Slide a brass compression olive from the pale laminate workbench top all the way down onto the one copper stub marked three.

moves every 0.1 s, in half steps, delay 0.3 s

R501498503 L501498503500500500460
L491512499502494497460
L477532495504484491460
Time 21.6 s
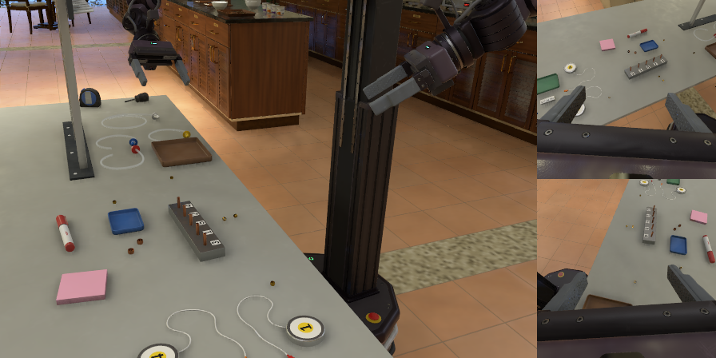C523 R440576571544558431421488440110e442483669 L544554450419558505510505599110e595444480

L463548490507476486500
R501500503 L458554487509474482500
L458558487510472481500
L459560485509470479500
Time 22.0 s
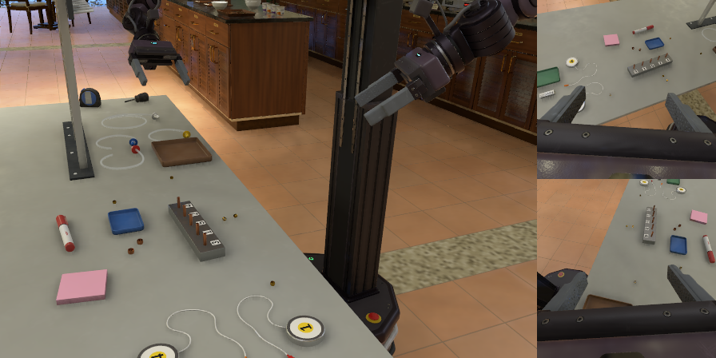C523 R440576571544558431421489440110e442483669 L538562447423564497497500600110e594446479

L458560487508472481460
L458558487508472481460
L461558486509470482460
L461560486509470482463
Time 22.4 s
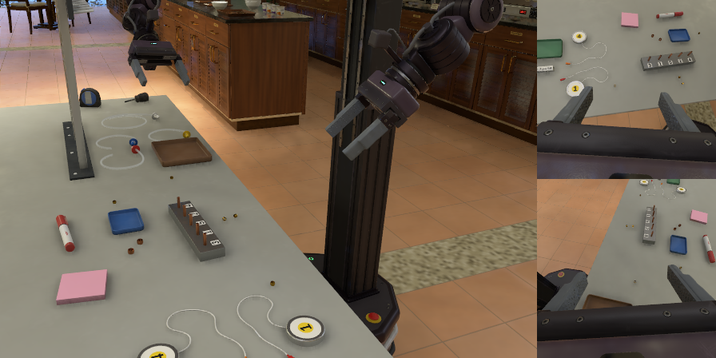C523 R440576571544558431421489440110e442483669 L529576444435575487475495597068e594452477

L463562487509472479500
L463562487509472479500
L466564487509472482500
L467564488509472482500
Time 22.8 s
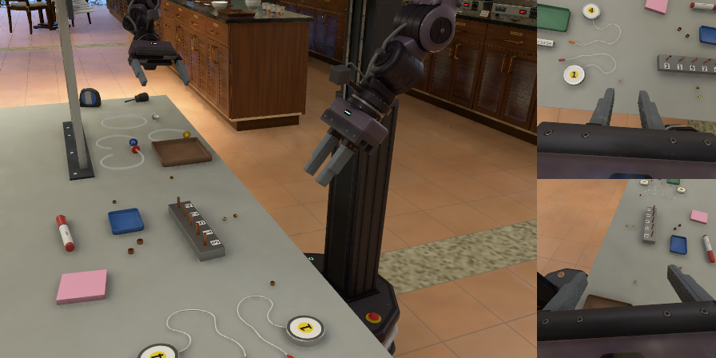C523 R440576571544558431421489440110e442483669 L521588441448583481456493590024e593466475

L469566489509472479500
L469566489509470479500
L473566490509470482500
L478568490509472482500
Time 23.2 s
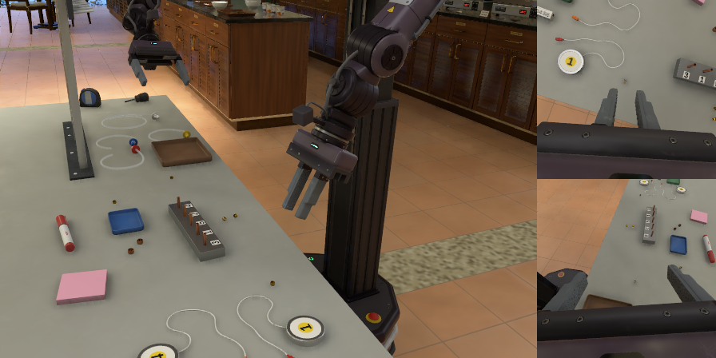C523 R440576571544558431421489440110e442483669 L513603437465591478437494578024e588487475

L481564492507478486500
L483556496505484489500
L491544496
L495534497499498497500
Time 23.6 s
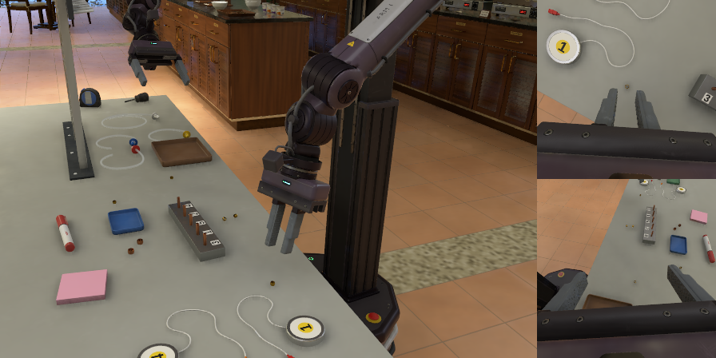C523 R439576571544558431421489440110e442483669 L508618434481596479422498563024e574505478

L501520498
L501506503
hold
hold
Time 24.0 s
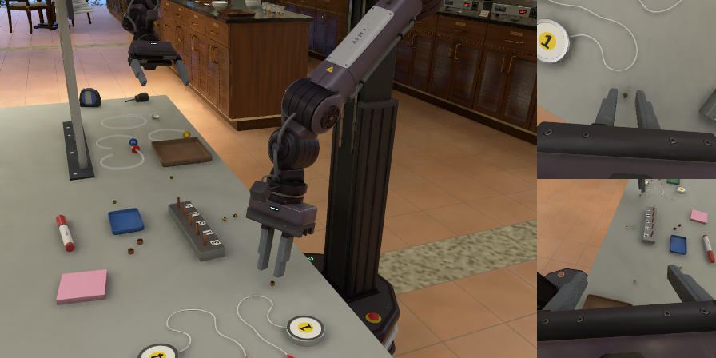C523 R440576571544558431421489440110e442483670 L506626434485597480420500560024e566511481

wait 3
L503496502
hold
L502496504
hold
hold
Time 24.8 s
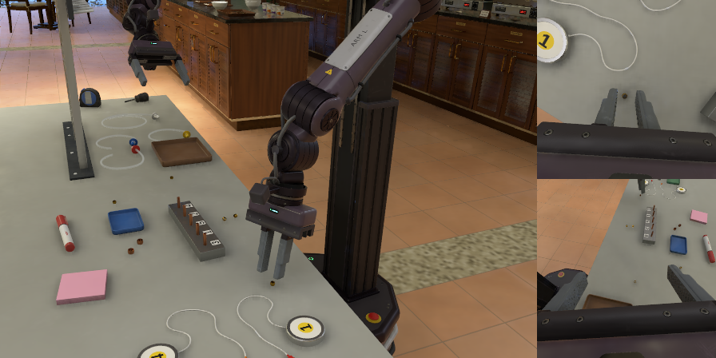C523 R440576571544558431421489440110e442483670 L506626434485597479420500560024e566511481

L501514498
L501528496
L498524499
L500512500
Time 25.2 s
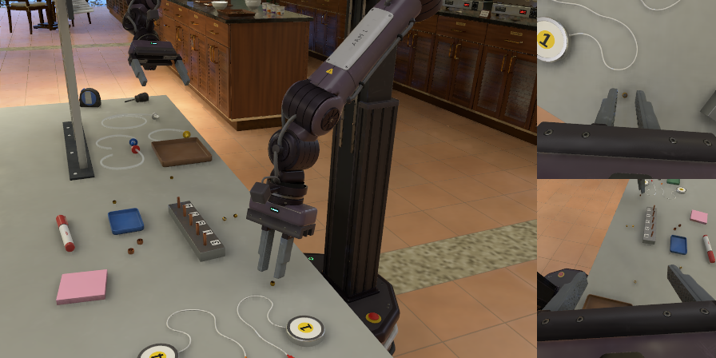C523 R440576571544558431421489440110e442483670 L506627434485597479420500560024e565512481

L503506502
L502504504
hold
hold
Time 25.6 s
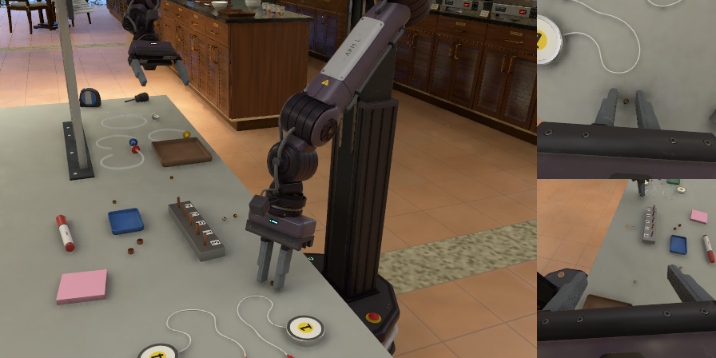C523 R439576571544558431421489440110e442483670 L506632433485597480420500560024e561514483

hold
L502500501500500500476
hold
hold
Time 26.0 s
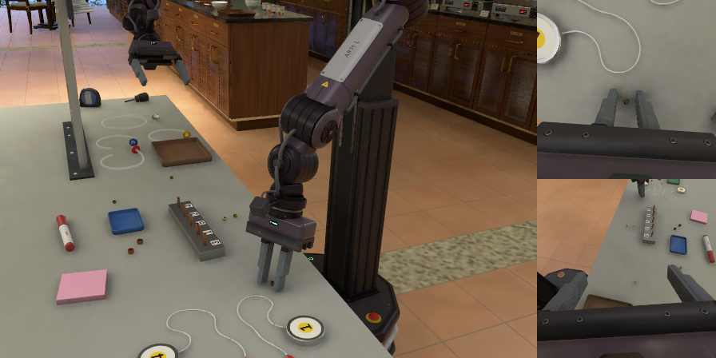C523 R440576571544558431421489440110e442483669 L506632433485597480420500560024e561515483

hold
hold
hold
hold
hold
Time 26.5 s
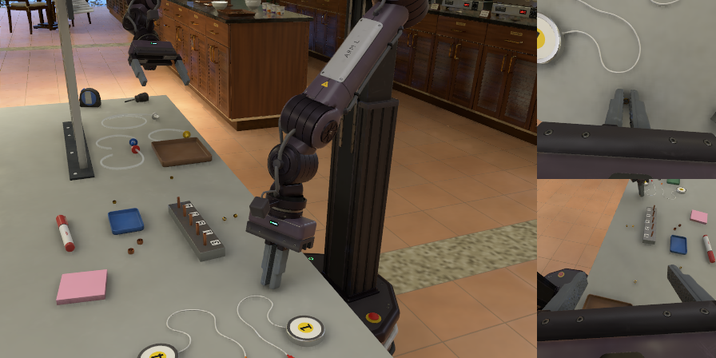C523 R440576571544558431421489440110e442483669 L506632433485597480420500560008e561515483

L496478507
L487454513
L467442528500498500500
L445444547
L427454560
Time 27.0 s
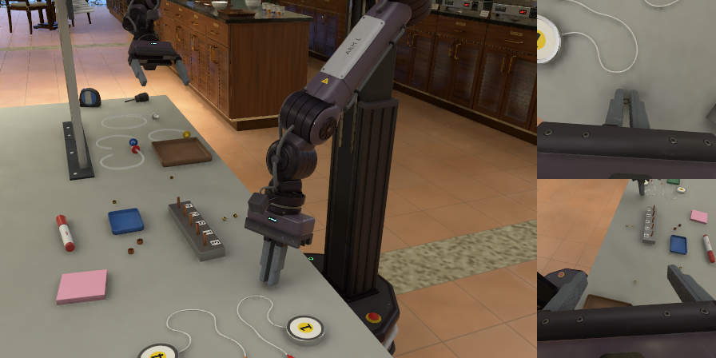C523 R440576571544558431421489440110e442483669 L504626435485597479420500560007e564512482

L419470564
L420486562500498500500
L429494556
L446500546
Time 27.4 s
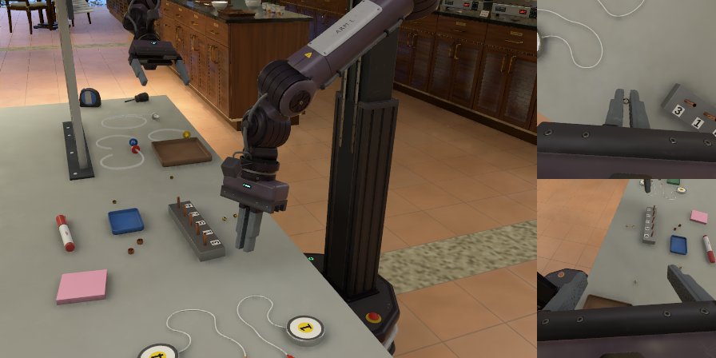C523 R440576571544558431421489440110e442483670 L488618447485597479420500560007e562511481

L459504537
L471506526
L482506517
hold
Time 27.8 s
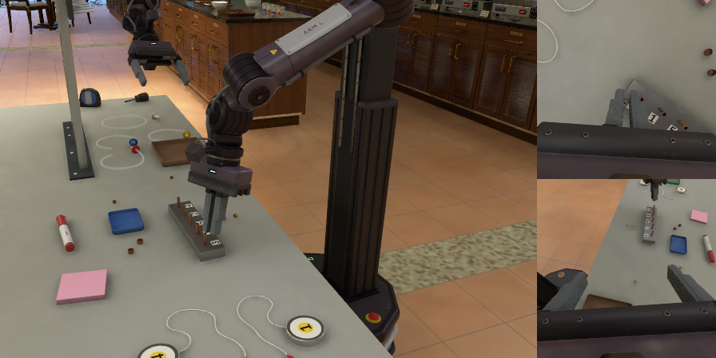C523 R440576571544558431421489440110e442483670 L476618456485597479419500559007e554515484

hold
L502498501
hold
hold
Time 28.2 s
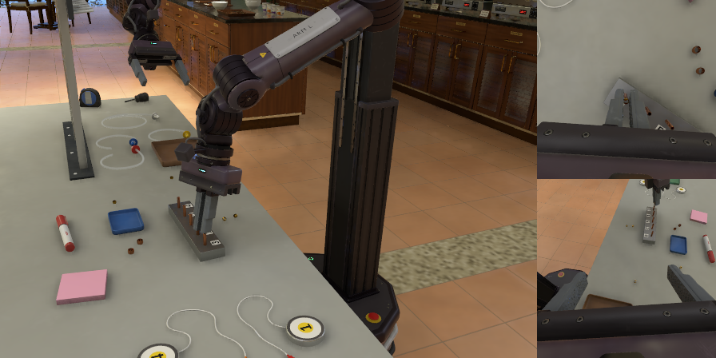C523 R440576571544558431421489440110e442483670 L474619458485597479419500559007e552516485

L502502501
L502506501
L502504501
L502502501
L502504501
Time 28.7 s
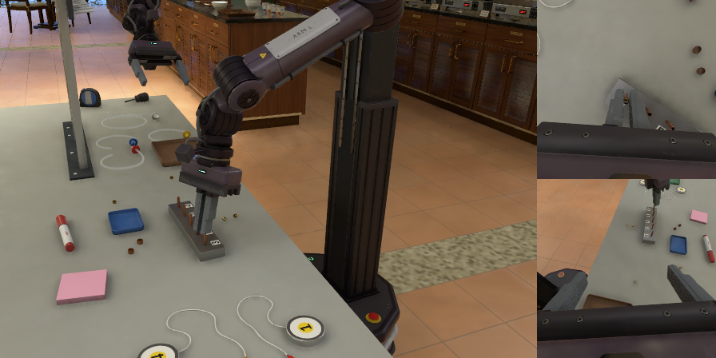C523 R439576571544558431421489440110e442483670 L474620458485597479419500559007e551516486

L502504501
L502506501
hold
hold
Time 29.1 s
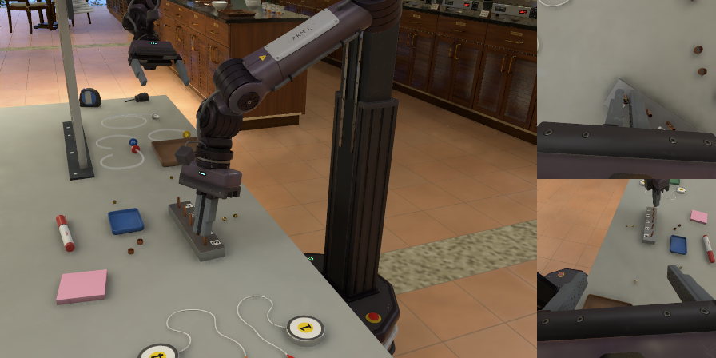C523 R440576571544558431421488440110e442483670 L474621458485597479419500559007e551516486

L502502501
L502498501
hold
hold
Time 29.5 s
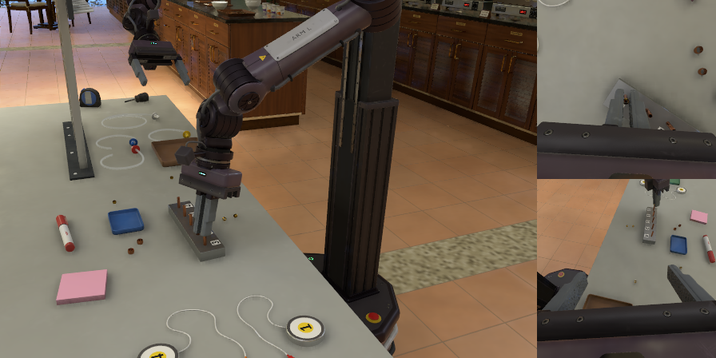C523 R440576571544558431421489440110e442483669 L474621458485597479419500559007e550517486

L503500502
L503502502
hold
hold
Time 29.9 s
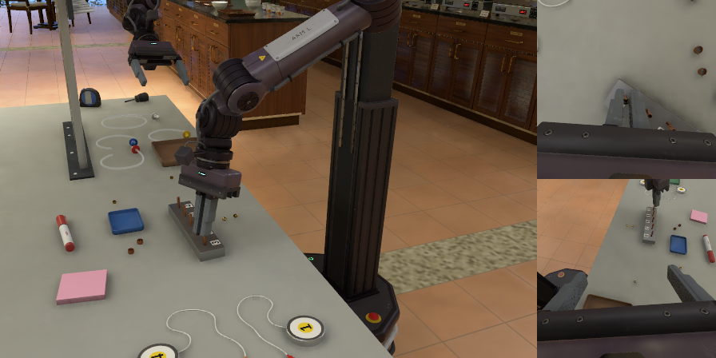C523 R440576571544558431421489440110e442483670 L474621458485597479419500559007e551517486

L503500502
L504498501
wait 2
L502500501
L502502501
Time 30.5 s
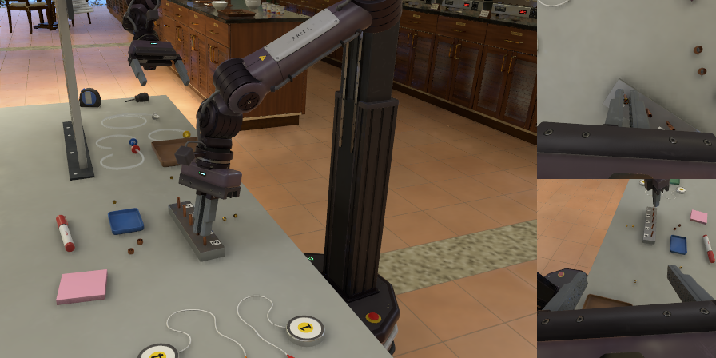C523 R439576571544558431421489440110e442483670 L474621457485597479419500559007e551516486

hold
L501500503
hold
hold
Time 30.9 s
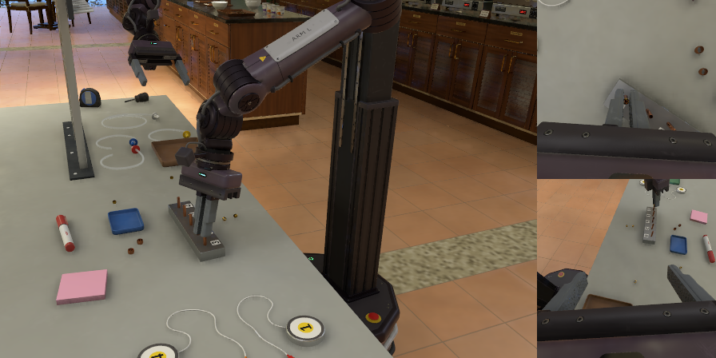C523 R440576571544558431421489440110e442483670 L474621457485597479419500559007e551517486

L502504501
L502512501
L502518501
L503518502
L502514501
L502512501
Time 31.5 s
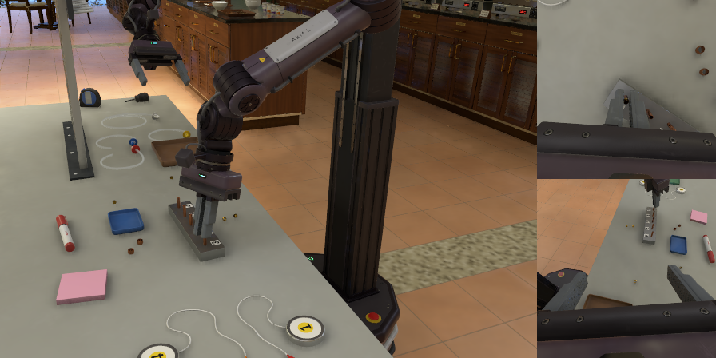C523 R440576571544558431421489440110e442483670 L474624457484597480419500559007e549517487

L502508501
L503506502
hold
hold
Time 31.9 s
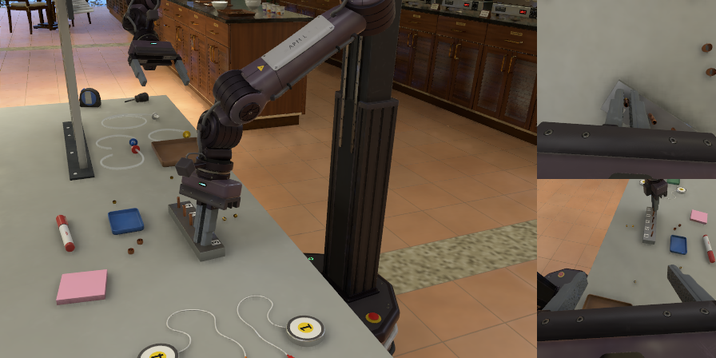C523 R440576571544558431421489440110e442483670 L474627457485597479419500559007e548518488

L502498501
L503498502500500500516
hold
hold
hold
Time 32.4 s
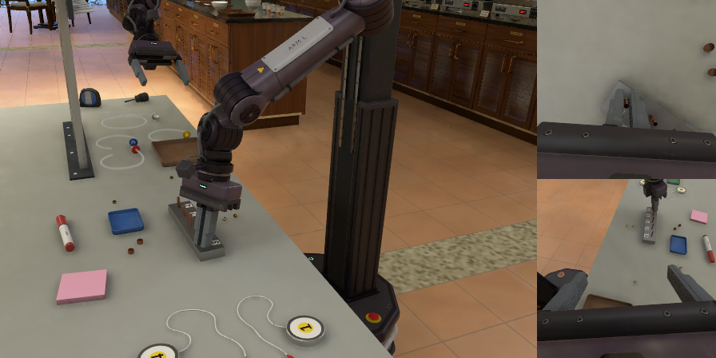C523 R439576571544558431421489440110e442483670 L474627457485597479419500559007e548519488

L502498501
hold
hold
hold
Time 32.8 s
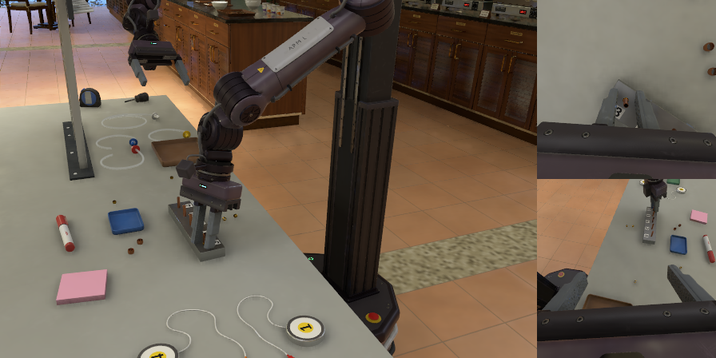C523 R440576571544558431421489440110e442483670 L474627458485597479419500559023e548519488

L503474502
L504450505
L509428511499500502500
L517416521496500502531
L523414527495500504500
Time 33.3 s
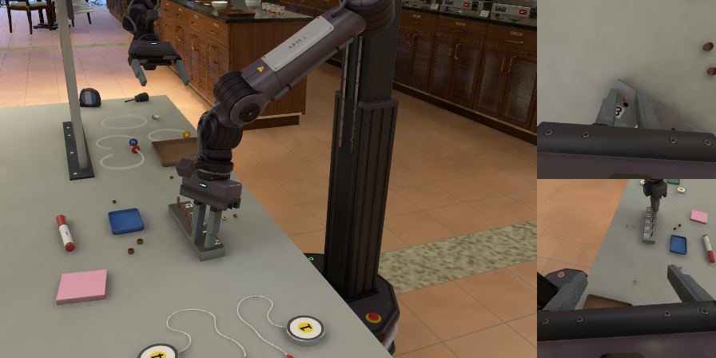C523 R439576571544558431421489440110e442483670 L474623458485597479419500559023e551517486

L524424533495500504500
L522438532495500504500
L518454527496500502500
L512474515497500501500
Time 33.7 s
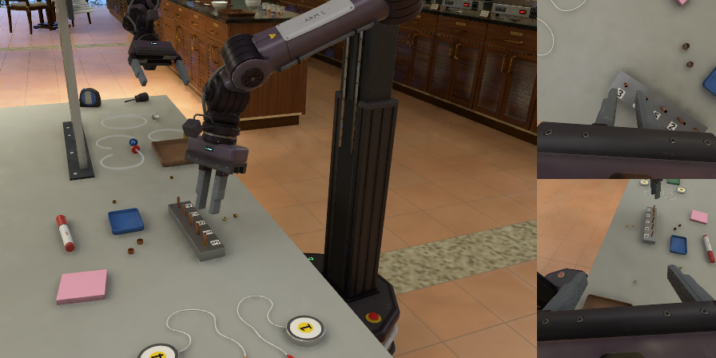C523 R440576571544558431421489440110e442483670 L478604463482595476419500559023e563510480

hold
hold
hold
hold
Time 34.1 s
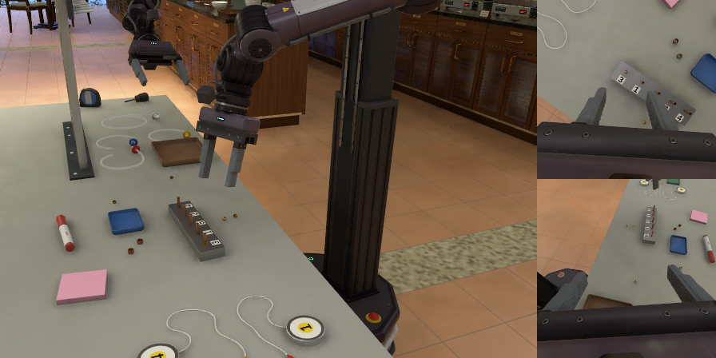C523 R440576571544558431421489440110e442483669 L481598467481594473419500559054e567508479

hold
hold
hold
hold
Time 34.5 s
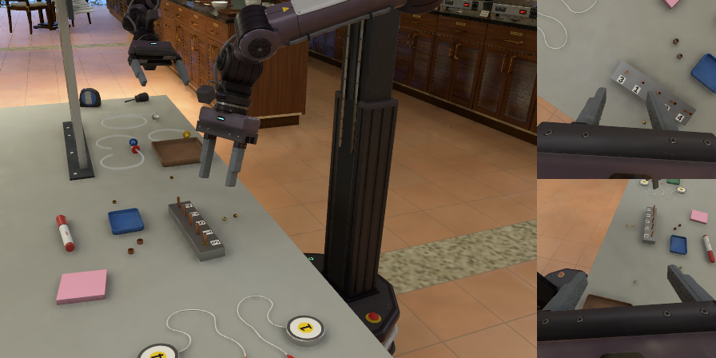C523 R440576571544558431421489440110e442483670 L481598467481595473419500559054e567508479

hold
hold
hold
hold
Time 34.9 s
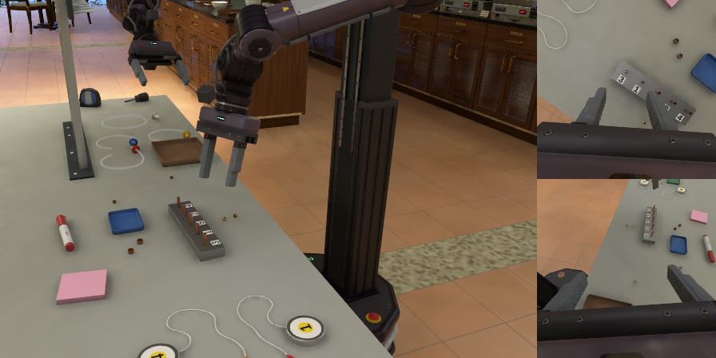C523 R439576571544558431421489440110e442483670 L481598467481595473419500559054e567508479

hold
hold
hold
hold
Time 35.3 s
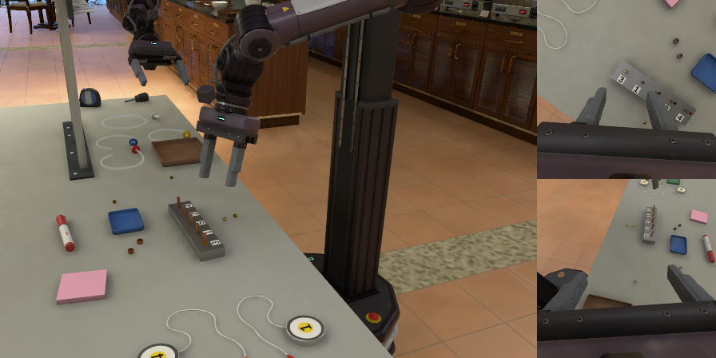C523 R439576571544558431421489440110e442483670 L481598467481595474419500559054e567508479

done
